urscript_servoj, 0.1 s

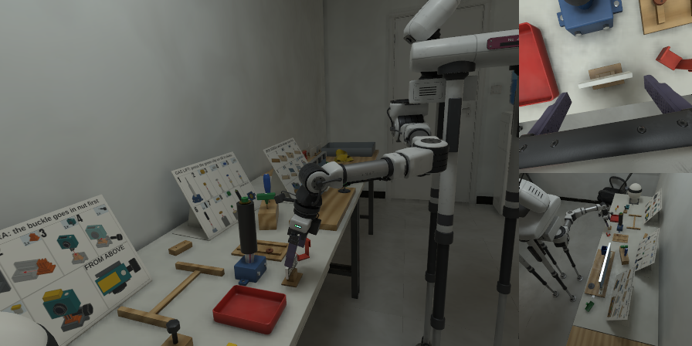R joints -104 83 89 70 87 76 35, 524 587 89, 27 0 -96, 1 -100 0, 110. Torso joints 658. Base. Camera 259 1381 517, 40 -89 -23, -92 -39 -7
servoj([-1.8160, 1.4568, 1.5582, 1.2172, 1.5249, 1.3226, 0.6090])
rq_move(0)
set_torso([0.658])
set_base([0.000, 0.000, 0.0000])

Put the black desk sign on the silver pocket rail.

servoj([-1.7940, 1.4335, 1.5735, 1.1921, 1.5389, 1.2980, 0.6135])
